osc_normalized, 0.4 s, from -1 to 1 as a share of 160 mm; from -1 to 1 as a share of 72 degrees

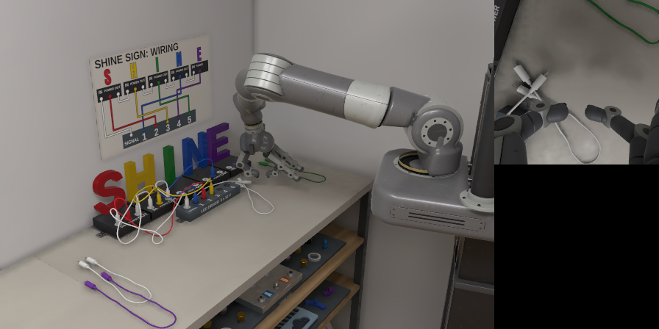R 569 -311 57, -11 -17 -98, -99 -5 12, 22, tips 0 -24 158, 30 123 159, 0 22 160, -30 125 157. Base. Camera 57 1248 804, 31 -86 -40, -94 -34 -1

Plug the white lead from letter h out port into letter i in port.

[-0.003, 0.004, -0.087, 0.000, 0.000, 0.000, 0.71, 0.000, 0.000, 0.000, 0.000, 0.000, 0.000, 0.000, 0.000, 0.000, 0.000, 0.000, 0.000, 0.000, 0.000, 0.000]
